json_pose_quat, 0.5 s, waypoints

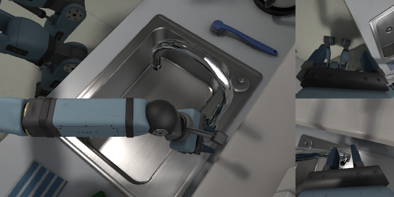R 647 -776 307, 68 -19 -71, -35 -93 -8, 34. L 542 -60 521, 0 0 -100, 0 -100 0, 94. Camera 494 -928 959, 3 40 -92, 99 -12 -2
{"right": {"position": [0.647, -0.776, 0.307], "rotation": [0.029, 0.908, -0.178, 0.379], "gripper": 0.034}, "left": {"position": [0.542, -0.060, 0.521], "rotation": [0.000, 1.000, 0.001, 0.000], "gripper": 0.094}}

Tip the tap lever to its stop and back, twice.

{"right": {"position": [0.619, -0.763, 0.317], "rotation": [0.026, 0.906, -0.179, 0.383], "gripper": 0.040}, "left": {"position": [0.543, -0.060, 0.520]}}
